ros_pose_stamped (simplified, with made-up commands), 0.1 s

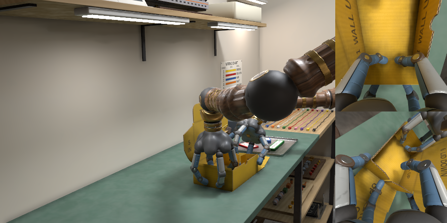R 694 -99 50, 7 77 -64, 100 -8 3, 147, tips 0 -84 179, 50 0 179, -1 82 179, -37 -6 180. L 698 112 28, 0 -9 -100, -75 -66 6, 43, tips 0 27 177, 26 1 176, 0 -36 176, -35 0 176. Base. Camera 202 1202 472, 52 -84 -17, -85 -53 -3
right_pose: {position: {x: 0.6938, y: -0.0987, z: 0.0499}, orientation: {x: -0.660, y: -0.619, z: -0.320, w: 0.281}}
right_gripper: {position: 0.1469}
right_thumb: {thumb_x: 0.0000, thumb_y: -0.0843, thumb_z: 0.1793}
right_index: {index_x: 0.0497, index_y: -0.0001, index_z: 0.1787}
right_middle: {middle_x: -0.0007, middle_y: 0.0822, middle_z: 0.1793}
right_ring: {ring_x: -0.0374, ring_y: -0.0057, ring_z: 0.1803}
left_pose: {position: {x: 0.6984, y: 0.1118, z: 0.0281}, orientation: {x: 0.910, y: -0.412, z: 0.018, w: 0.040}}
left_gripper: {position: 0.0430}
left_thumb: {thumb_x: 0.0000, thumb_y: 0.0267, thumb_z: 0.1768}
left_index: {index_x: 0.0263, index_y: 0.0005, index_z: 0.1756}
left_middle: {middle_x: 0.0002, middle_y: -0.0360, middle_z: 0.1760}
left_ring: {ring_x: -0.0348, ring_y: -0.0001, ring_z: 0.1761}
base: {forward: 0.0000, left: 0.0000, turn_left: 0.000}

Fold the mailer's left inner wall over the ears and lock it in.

right_pose: {position: {x: 0.6932, y: -0.0980, z: 0.0465}, orientation: {x: -0.659, y: -0.618, z: -0.322, w: 0.283}}
right_gripper: {position: 0.1323}
right_thumb: {thumb_x: 0.0000, thumb_y: -0.0784, thumb_z: 0.1799}
right_index: {index_x: 0.0500, index_y: -0.0003, index_z: 0.1787}
right_middle: {middle_x: 0.0002, middle_y: 0.0759, middle_z: 0.1802}
right_ring: {ring_x: -0.0491, ring_y: -0.0072, ring_z: 0.1826}
left_pose: {position: {x: 0.6998, y: 0.1150, z: 0.0269}, orientation: {x: 0.910, y: -0.412, z: 0.018, w: 0.039}}
left_gripper: {position: 0.0240}
left_thumb: {thumb_x: 0.0000, thumb_y: 0.0202, thumb_z: 0.1744}
left_index: {index_x: 0.0189, index_y: 0.0000, index_z: 0.1732}
left_middle: {middle_x: 0.0002, middle_y: -0.0299, middle_z: 0.1739}
left_ring: {ring_x: -0.0288, ring_y: -0.0001, ring_z: 0.1741}
